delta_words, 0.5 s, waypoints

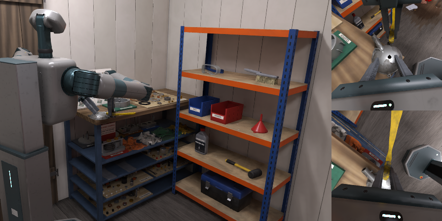R -350 566 1832, 0 100 1, -27 1 -96, 21. L -462 564 1870, 66 75 0, -2 2 -100, 58. Base. Camera 1470, 1 28 96, 100 -4 0

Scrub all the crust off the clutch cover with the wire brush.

R right 4 down 4 away 12 tipnear 1 close 21 L down 13 tipnear 1 tipleft 1 close 1 B500500500
